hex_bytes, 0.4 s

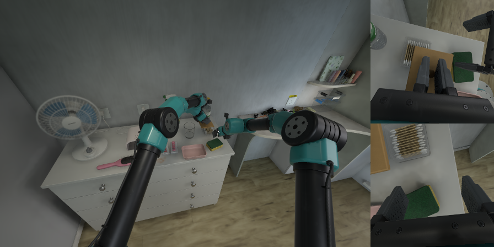R 240 635 715, -11 81 57, 99 2 17, 94. L 148 574 779, 64 74 18, 26 0 -97, 13. Camera 715, 0 61 79, 100 0 0

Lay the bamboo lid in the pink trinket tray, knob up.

619A7458F7AB7738BF000703B1C6F67F37FA82AFF6
